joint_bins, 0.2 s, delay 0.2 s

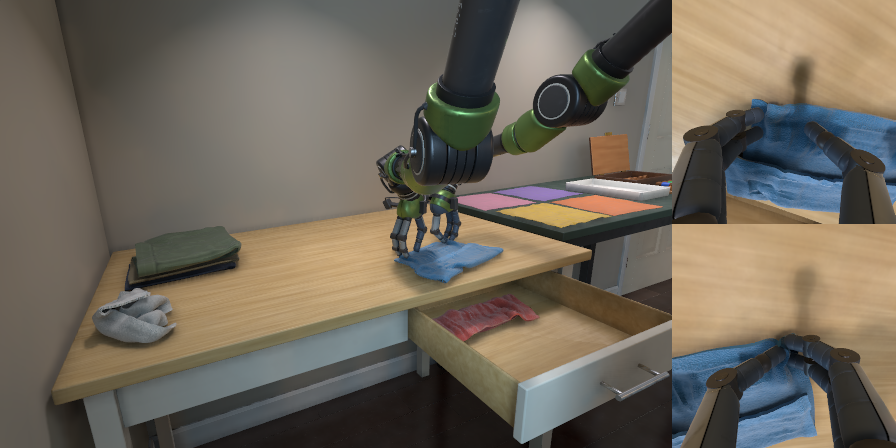R joints -2 41 32 33 -81 72, 664 -160 836, 3 -12 -99, 21 -97 12, 0, tips 0 -7 141, 12 9 144, -12 9 145. L joints -18 24 62 31 -64 121, 606 2 850, -2 5 -100, 37 -93 -5, 45, tips 0 31 145, 12 -30 147, -12 -30 147. Torso joints 721. Base. Camera -201 533 1184, 90 -36 -26, -38 -92 -5

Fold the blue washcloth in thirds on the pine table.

128 128 128 128 128 128 0 128 128 128 128 128 128 128 128 128 128 129 124 128 131 127 92 128 128 128 128 128 128 128 128 128 128 128 128 128
